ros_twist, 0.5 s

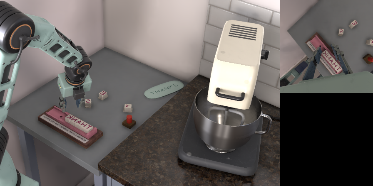R 433 29 939, 24 33 -91, 83 -56 1, 44. Base. Camera -486 -730 1903, 70 37 -61, 49 -87 3

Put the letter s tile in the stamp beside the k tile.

twist: {linear: {x: 0.055, y: 0.020, z: 0.013}, angular: {x: -0.06, y: 0.07, z: -1.18}}
gripper: {position: 0.044}
cmd_vel: {linear: {x: 0.000, y: 0.000}, angular: {z: 0.000}}
